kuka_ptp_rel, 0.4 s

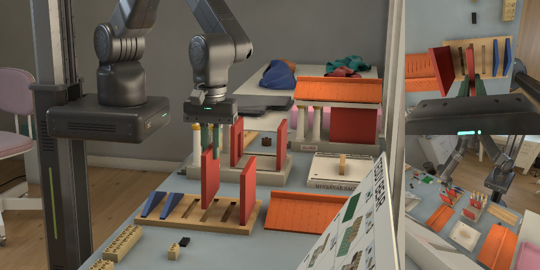R joints 38 51 81 0 48 49, 439 -385 147, 0 1 -100, -100 -3 0, 12. Torso joints 541. Base. Camera 757 -1552 521, -27 93 -27, 96 27 -1

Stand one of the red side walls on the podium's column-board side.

PTP_REL {A1 -7.11, A2 -9.13, A3 6.29, A4 -0.09, A5 2.80, A6 -9.70}
GRIP(0.4)
